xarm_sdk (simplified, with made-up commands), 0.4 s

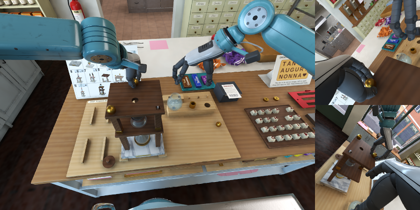R 466 -159 1122, 0 1 -100, 26 97 0, 90, tips 15 -7 124, 23 96 127, 7 100 125. L 501 38 1107, 2 0 -100, -96 28 -2, 20, tips 17 -30 124, 24 -65 125, 6 -65 125. Base. Camera 119 -7 1438, 63 -6 -78, -10 -100 0
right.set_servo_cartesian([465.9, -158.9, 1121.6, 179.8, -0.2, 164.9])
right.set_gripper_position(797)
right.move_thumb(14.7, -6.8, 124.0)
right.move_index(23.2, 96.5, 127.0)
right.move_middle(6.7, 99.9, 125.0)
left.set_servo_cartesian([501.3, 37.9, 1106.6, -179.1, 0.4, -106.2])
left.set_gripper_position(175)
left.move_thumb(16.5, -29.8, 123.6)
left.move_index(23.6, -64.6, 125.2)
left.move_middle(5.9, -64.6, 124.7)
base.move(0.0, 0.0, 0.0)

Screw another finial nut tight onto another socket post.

right.set_servo_cartesian([465.9, -159.4, 1121.9, 179.8, -0.2, 164.9])
right.set_gripper_position(800)
right.move_thumb(14.8, -6.3, 124.3)
right.move_index(24.3, 100.2, 125.1)
right.move_middle(6.7, 99.7, 125.0)
left.set_servo_cartesian([502.0, 38.4, 1107.3, -178.8, 0.3, -146.5])
left.set_gripper_position(36)
left.move_thumb(15.5, -39.8, 120.6)
left.move_index(22.6, -58.6, 123.2)
left.move_middle(5.9, -58.6, 122.7)
